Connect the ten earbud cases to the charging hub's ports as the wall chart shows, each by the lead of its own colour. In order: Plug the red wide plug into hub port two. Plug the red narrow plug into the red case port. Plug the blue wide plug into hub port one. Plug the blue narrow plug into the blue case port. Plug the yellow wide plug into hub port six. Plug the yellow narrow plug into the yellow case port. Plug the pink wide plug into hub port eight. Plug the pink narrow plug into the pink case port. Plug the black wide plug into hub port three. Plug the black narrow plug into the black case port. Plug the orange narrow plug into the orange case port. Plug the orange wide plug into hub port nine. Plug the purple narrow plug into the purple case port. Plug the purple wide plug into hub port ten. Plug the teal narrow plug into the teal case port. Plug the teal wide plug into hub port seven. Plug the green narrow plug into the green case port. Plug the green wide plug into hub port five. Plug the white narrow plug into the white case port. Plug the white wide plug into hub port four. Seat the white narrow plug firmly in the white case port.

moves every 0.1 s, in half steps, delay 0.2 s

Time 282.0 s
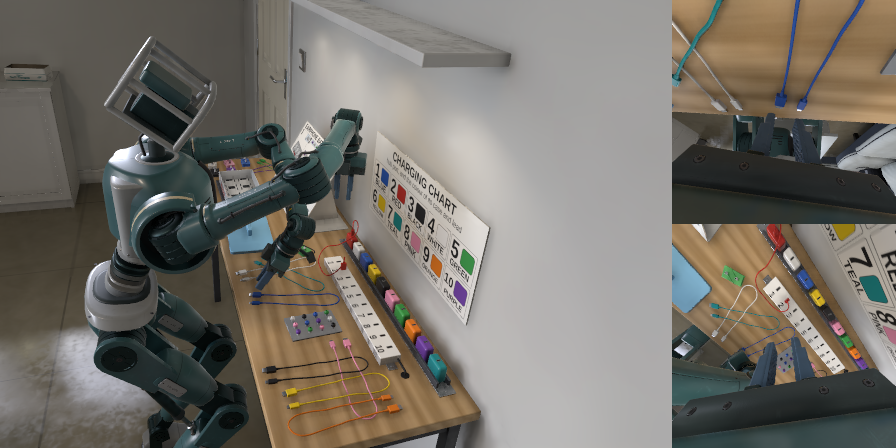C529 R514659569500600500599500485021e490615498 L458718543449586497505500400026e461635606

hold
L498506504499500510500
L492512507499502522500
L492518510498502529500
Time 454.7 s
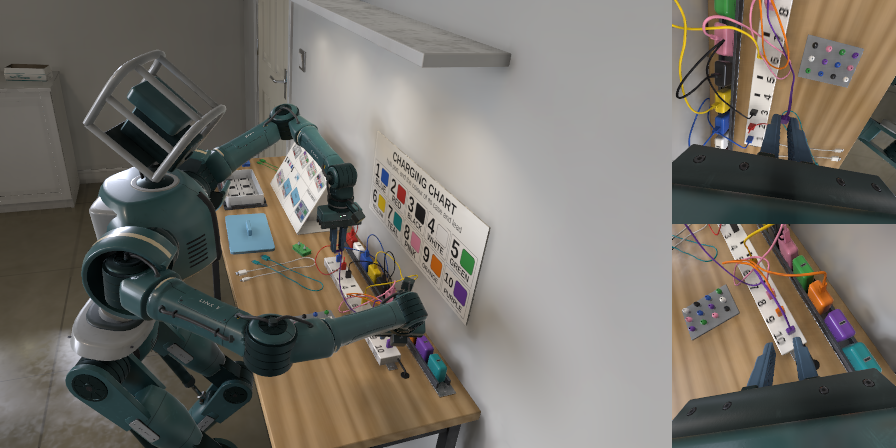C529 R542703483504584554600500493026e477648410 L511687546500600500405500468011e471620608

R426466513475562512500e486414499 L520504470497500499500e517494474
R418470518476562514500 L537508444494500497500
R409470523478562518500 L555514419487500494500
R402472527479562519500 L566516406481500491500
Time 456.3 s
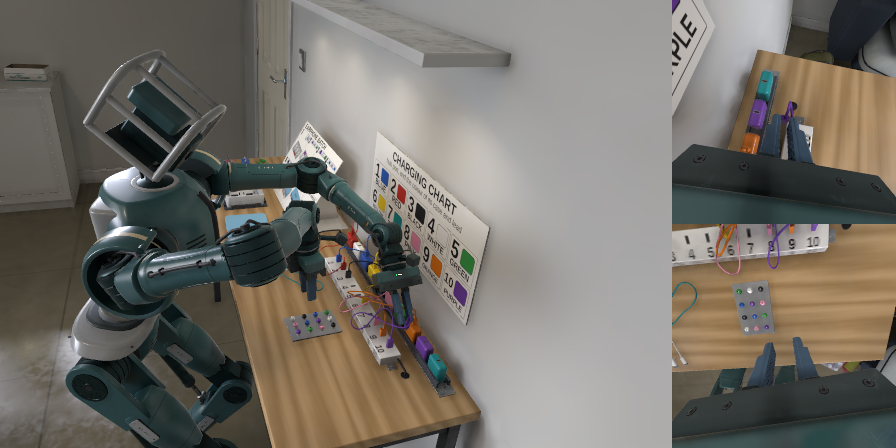C529 R495687494510599504544500410026e473613420 L555706490526574438405507469011e490653578

hold
hold
hold
L519506501
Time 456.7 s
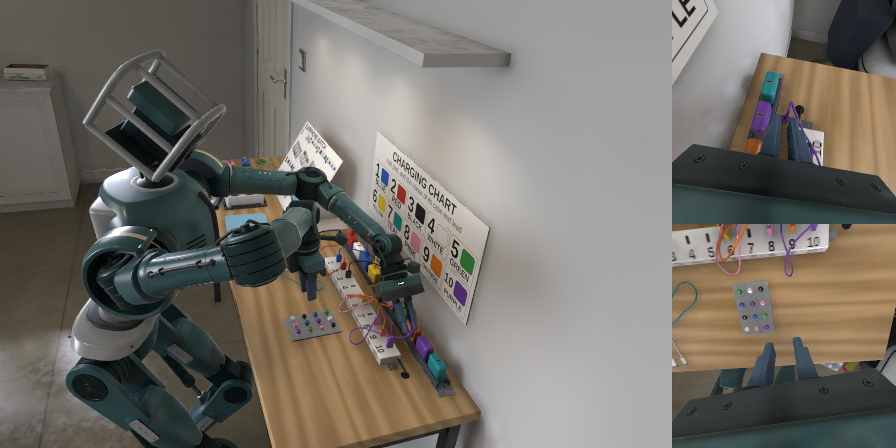C529 R495687494510599504544500410026e473613420 L557709490528571436405508469011e490655579

L536510502503498501500
L542512501
L539506500
L526504501
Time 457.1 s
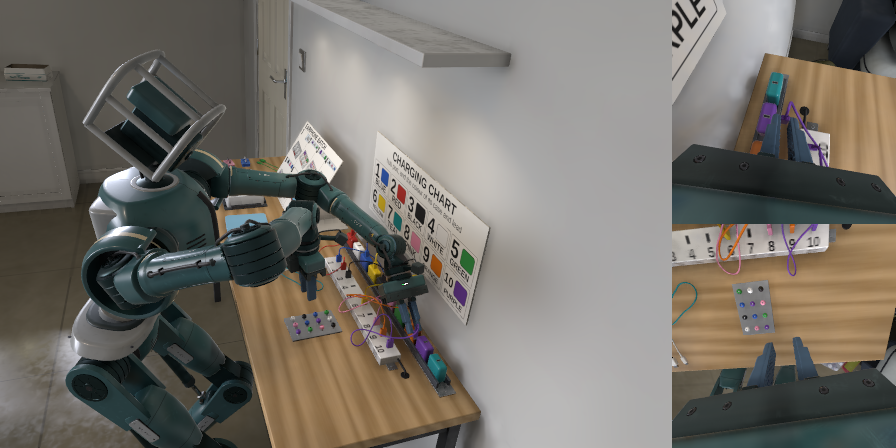C529 R495687494510599504544500410026e473613420 L561710490528572437406508468011e491657573

L512504500
L503508501
L500514500
hold
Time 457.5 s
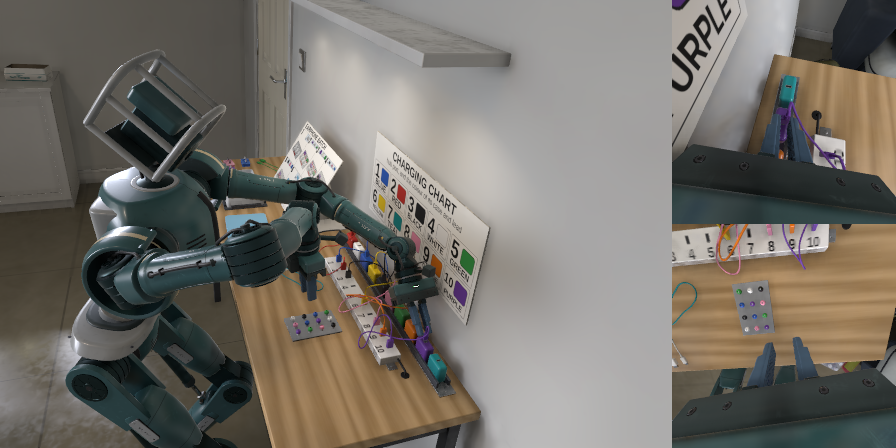C529 R495687494510599504544500410026e473613420 L566711490528572437406508468011e491659570

hold
hold
L498512501
L498518501
L498520501
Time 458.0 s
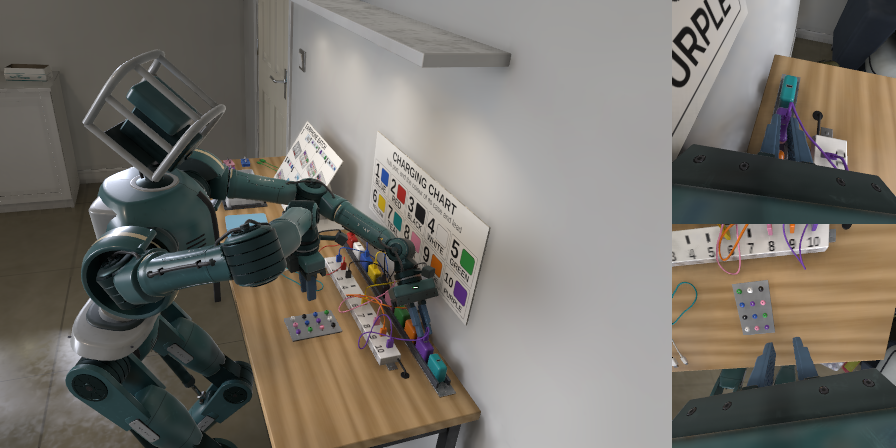C529 R494687494510599504544500410026e473613420 L566712490529571436406509468011e491660570

R503502501 L498522501
L497522499
L497524499
R502500499 L497526499
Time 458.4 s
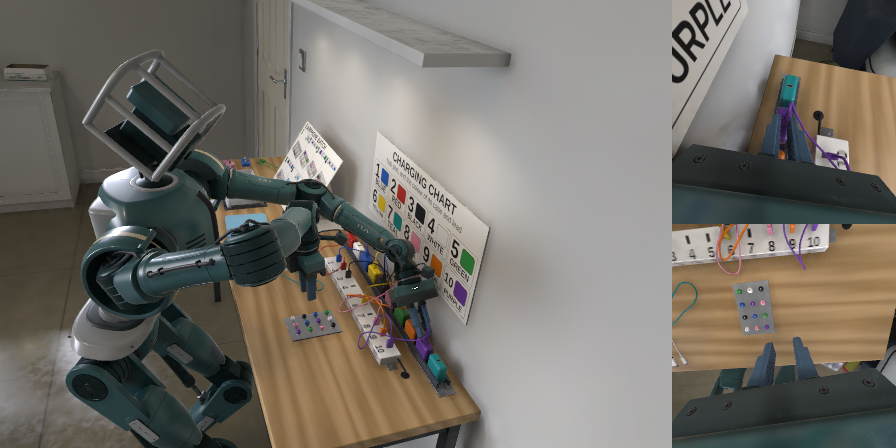C529 R494687494510599504544500410026e473613421 L566712491529571436406509468011e491660570

hold
L497522499
L497524499
L497526499
hold
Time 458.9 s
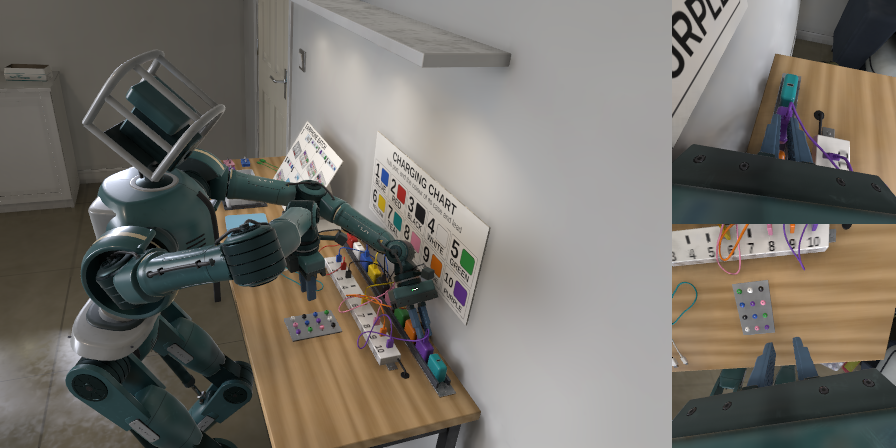C529 R494687494510599504544499410026e473613420 L566713491529571435406509467011e491661569

hold
L497518499506502503510
L497512499
L498500497503500501500
hold
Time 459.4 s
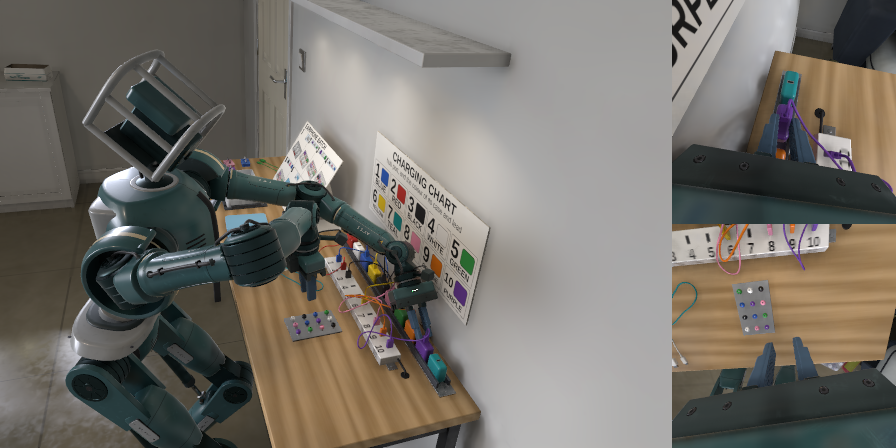C529 R495687494510599504544500410026e473613420 L566714491528572437406509468021e491661569

L499500498500500500500
hold
hold
hold
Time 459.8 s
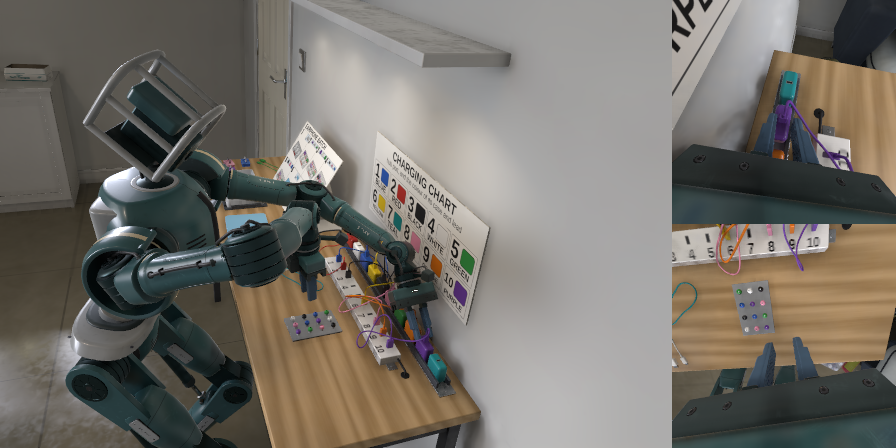C529 R495687494510599504544500410026e473613420 L566714490528572437406509468021e491661569

R498512480499510503493 L491476512
R496524458500520504500 L481448523504502502500
R495534440499532505500 L468418525520510507500
R496538433498542508500 L452412521539518515500
R496540430497550511500 L429424530551522516500
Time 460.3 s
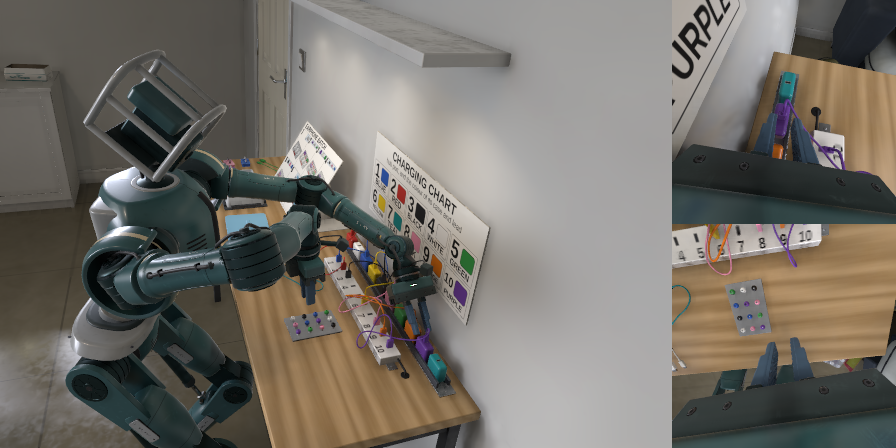C529 R494690488508600504536501407019e471615415 L563707494527574438405508469021e491653574

R497538432497550511500 L410454548556522516500
R498536437498542508500 L399480566554522513500
R497532444499530505500e479512464 L396496575550522510500
R498520464499516503500 L394506580548520507500
